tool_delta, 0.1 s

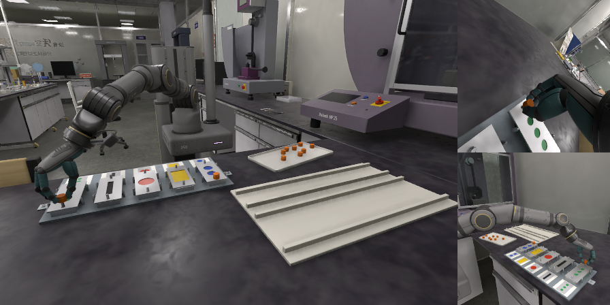R -366 262 449, -4 100 -6, -75 -8 -66, 10, tips 13 27 104, 19 50 106, 4 49 105. Base. Camera 1112, 0 35 94, 100 1 0

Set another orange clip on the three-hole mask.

R500499509500500500490t502513496i499489496m500498499 B500500500
